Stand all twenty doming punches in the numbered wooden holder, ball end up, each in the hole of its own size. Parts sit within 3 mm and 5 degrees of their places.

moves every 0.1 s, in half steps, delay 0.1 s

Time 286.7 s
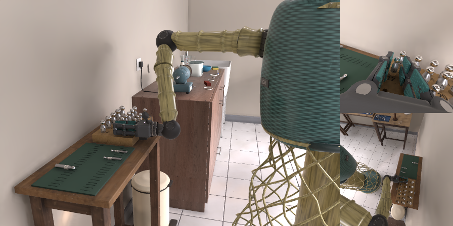C518 R445605536401499512512501599025e499519612

R510494497
R531484494
R540474484507500491500
R538470470517502474500
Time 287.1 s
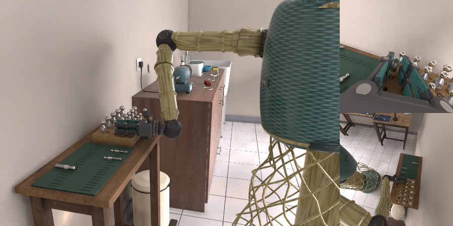C518 R448604535401499512512501599022e500518612

R521476458527504459500
R495492455532502449500
R477500459536496446500e490420463
R472502461536492446500e491414457
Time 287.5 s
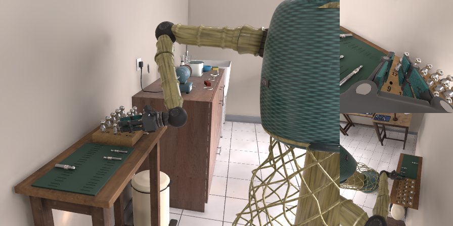C518 R452600528404523516511480597022e498507609

R472500461536488446500
R473500459536484448500
R472500461536478450500
R473500459536474450500
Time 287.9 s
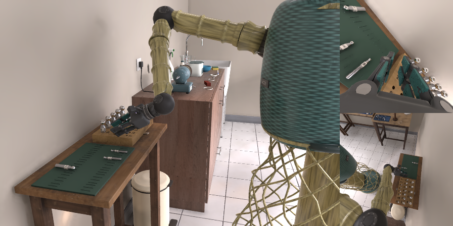C518 R446600519418554519489452587022e496490598

R472500461534470452500
R472500461532466453500
R472500463529462455500
R472500463527458457500e499470454
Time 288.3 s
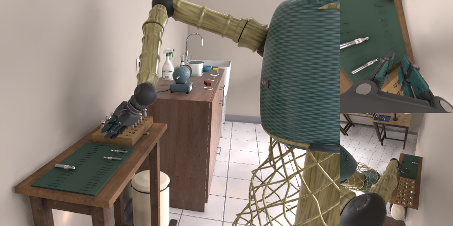C518 R440601510437575520452442566022e496476584

R472500463525454459500
R472502463523452460500
R474502465520450464500
R474502463518446466500
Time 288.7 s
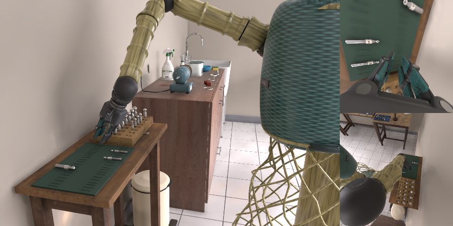C518 R434602502456588518419452533022e495471574

R474502465516444468500
R472504465514442469500
R474504465511442473500
R474504465509440475500
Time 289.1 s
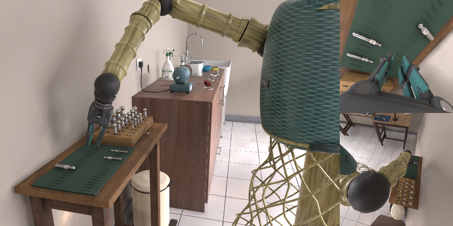C518 R429602494472595515404473490022e493476569

R474502467505438476500
R473504469505436478500
R474506467502436480500
R476506465502436482500
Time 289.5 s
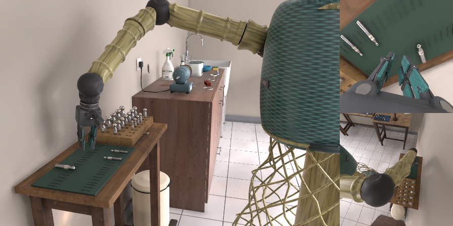C518 R423603487484598510416492447022e489485568

R474506465500436486500
R472506463497436488500
R472510463497444492500
R472518463498458496500
